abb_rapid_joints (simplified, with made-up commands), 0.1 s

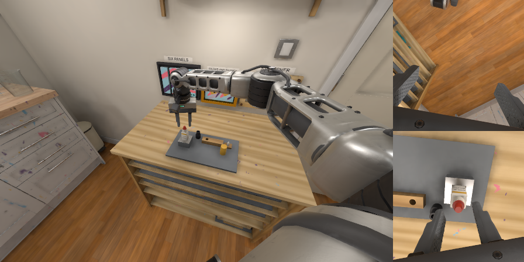R joints 88 28 -95 60 -88 84 -123, 576 -208 143, 0 0 -100, 42 91 0, 40. L joints -15 113 34 133 -62 87 -129, 292 279 292, 0 0 -100, 0 100 0, 110. Torso joints 435. Base. Head -27 41. Camera 116 -38 516, 68 -34 -65, -45 -89 0
T_ROB_R: MoveAbsJ [88.5,27.8,-95.0,60.0,-88.4,84.4,-123.1], v10, fine, tool0;
T_ROB_R: g_MoveTo 39.9;
T_ROB_L: MoveAbsJ [-14.9,112.5,33.6,132.5,-62.5,87.4,-128.6], v10, fine, tool0;
T_ROB_L: g_MoveTo 110.0;
Set_torso [434.6];
Set_base [0.0,0.0,0.0];
Set_head [-26.9,40.7];

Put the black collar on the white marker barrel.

T_ROB_R: MoveAbsJ [90.5,29.0,-94.3,59.5,-87.6,86.7,-124.8], v200, fine, tool0;
T_ROB_L: MoveAbsJ [-15.0,112.7,33.6,132.5,-62.4,87.3,-128.6], v10, fine, tool0;
Set_base [-0.1,0.0,0.0];
